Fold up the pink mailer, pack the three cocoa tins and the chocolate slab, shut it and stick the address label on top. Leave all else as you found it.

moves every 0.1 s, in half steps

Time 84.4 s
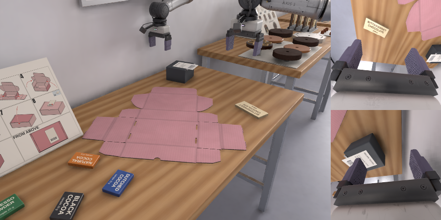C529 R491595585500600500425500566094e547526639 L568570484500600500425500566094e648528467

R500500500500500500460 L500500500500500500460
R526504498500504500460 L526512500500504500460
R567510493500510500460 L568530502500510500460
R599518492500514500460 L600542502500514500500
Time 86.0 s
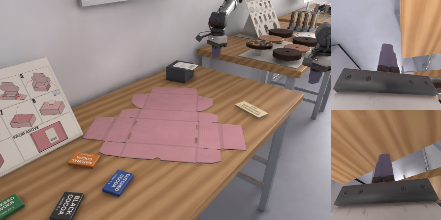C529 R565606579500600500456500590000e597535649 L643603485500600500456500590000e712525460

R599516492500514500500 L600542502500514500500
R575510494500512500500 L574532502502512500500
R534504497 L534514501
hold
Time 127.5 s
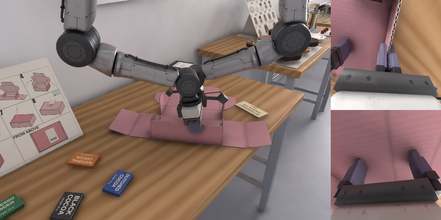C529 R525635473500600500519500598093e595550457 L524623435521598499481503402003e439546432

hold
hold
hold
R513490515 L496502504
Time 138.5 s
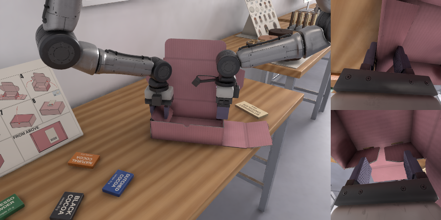C529 R548616454500600500519500598071e624539446 L493624461501600500598499481037e430544421

L492528499500498502490
L490520499500500498490
L486516499500500500490
L482516501500500500490
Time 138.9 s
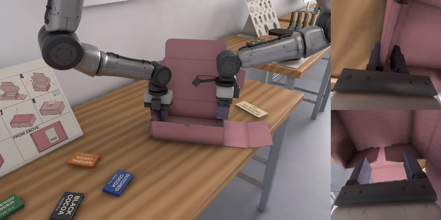C529 R548616454500600500519500598071e623539446 L491627462500600500598500481023e430544421

L482514501500500500490
L484516501
L488520499
L488522499
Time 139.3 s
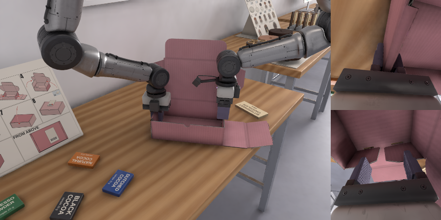C529 R548616454500600500519500598071e624539446 L490629462501600500598499481014e430544421

L490518499
L490518501500498502497
L490520501500498502496
L490524499
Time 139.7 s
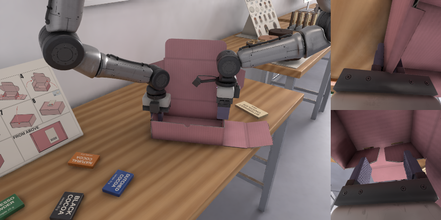C529 R548616454500600500519500598071e624539446 L490630462500600500598500481012e430545422

L490526499500500500494
L492526499500500500494
L494526500500500500495
hold
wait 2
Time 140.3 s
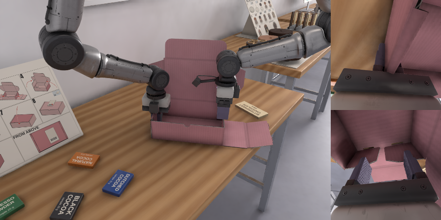C529 R548616454500600500519500598071e624539446 L489630462500600500598500481009e430545422

L494524500500500500528
hold
hold
hold
L494522500
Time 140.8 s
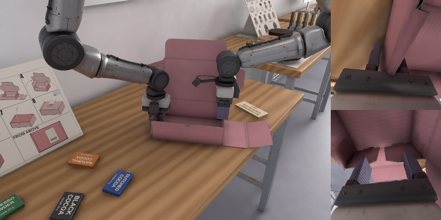C529 R548616454500600500519500598071e624539446 L489631462500600500598500481025e430545422

hold
hold
hold
L490522499501500506500
L486520501503500514500
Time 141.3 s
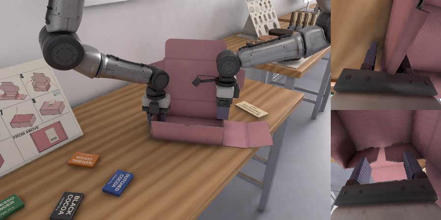C529 R548616454500600500519500598071e624539446 L489631462499600500598501481037e431545422

L482520503504498522500
L480518502504500524500
L484520501504500520500
L488522501
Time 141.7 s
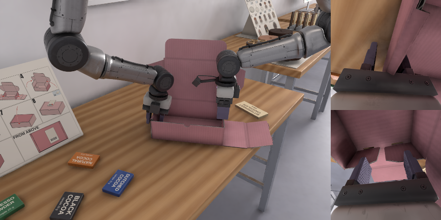C529 R548616454500600500519500598071e624539446 L487631462485599503597515481037e434546422

L492526499
L492528499
hold
L492528499
Le507502511
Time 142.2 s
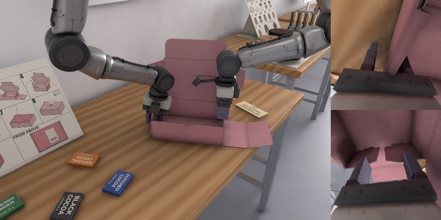C529 R548616454500600500519500598071e624539446 L487631462484599503597516481037e434546422

hold
hold
hold
R502494500 L492524499
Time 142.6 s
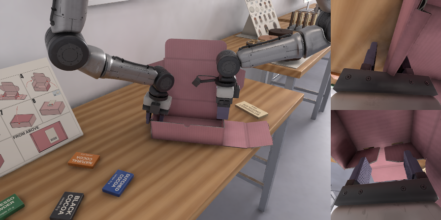C529 R548616454500600500519500598071e624539446 L487631462485599503597516481037e433546423

R506480497500502500523 L492520499
R523472486500512500500 L492516499
R542474475502524498500 L492512499
R550486478502532496500
